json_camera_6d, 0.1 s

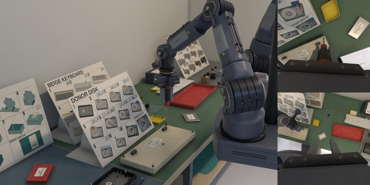R 294 -311 1699, -36 84 40, 23 -34 91, 38. L 126 32 1639, 2 94 34, 88 -18 44, 29. Base. Camera 754, -2 -94 -34
{"right": {"position": [0.294, -0.311, 1.699], "rotation": [-0.905, -0.420, 0.071, 0.230, -0.341, 0.912], "gripper": 0.038}, "left": {"position": [0.126, 0.032, 1.639], "rotation": [-0.475, -0.294, 0.829, 0.880, -0.182, 0.439], "gripper": 0.029}, "base": [0.000, 0.000, 0.000]}

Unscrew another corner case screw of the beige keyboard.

{"right": {"position": [0.294, -0.311, 1.700], "rotation": [-0.905, -0.420, 0.071, 0.229, -0.341, 0.912], "gripper": 0.038}, "left": {"position": [0.128, 0.035, 1.642], "rotation": [-0.859, -0.160, 0.486, 0.511, -0.303, 0.804], "gripper": 0.000}, "base": [0.000, 0.000, 0.000]}
